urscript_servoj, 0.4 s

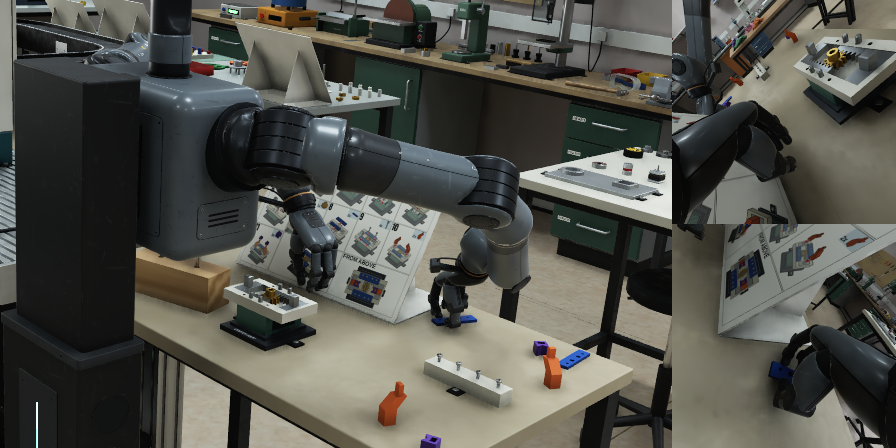R joints 65 60 -97 76 -45 26 119, 596 -163 0, 0 0 -100, 55 84 0, 7, tips 17 29 107, 25 61 109, 6 44 70, -13 40 62. L joints 77 64 -97 119 105 -32 -40, 445 60 46, 0 0 -100, 9 100 0, 19, tips 17 -29 123, 25 -64 125, 6 -64 125, -13 -41 67. Torso joints 705. Base. Camera -892 -1221 734, 71 64 -29, 69 -72 8
servoj([1.1345, 1.0422, -1.6906, 1.3199, -0.7910, 0.4505, 2.0693]) # right
rq_move(236) # right
set_thumb([0.017, 0.029, 0.107]) # right
set_index([0.025, 0.061, 0.109]) # right
set_middle([0.006, 0.044, 0.070]) # right
set_ring([-0.013, 0.040, 0.062]) # right
servoj([1.3480, 1.1159, -1.6933, 2.0816, 1.8300, -0.5527, -0.7027]) # left
rq_move(206) # left
set_thumb([0.017, -0.029, 0.123]) # left
set_index([0.025, -0.064, 0.125]) # left
set_middle([0.006, -0.064, 0.125]) # left
set_ring([-0.013, -0.041, 0.067]) # left
set_torso([0.705])
set_base([0.000, 0.000, 0.0000])

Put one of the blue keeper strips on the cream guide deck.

servoj([1.1641, 1.0684, -1.6992, 1.3505, -0.8002, 0.4600, 2.0961]) # right
rq_move(255) # right
set_thumb([0.019, 0.044, 0.101]) # right
set_index([0.024, 0.047, 0.101]) # right
set_middle([0.006, 0.044, 0.067]) # right
set_ring([-0.013, 0.041, 0.058]) # right
servoj([1.3478, 1.1151, -1.6928, 2.0803, 1.8309, -0.5534, -0.7033]) # left
rq_move(205) # left
set_index([0.025, -0.065, 0.125]) # left
set_base([0.000, 0.000, -0.0002])
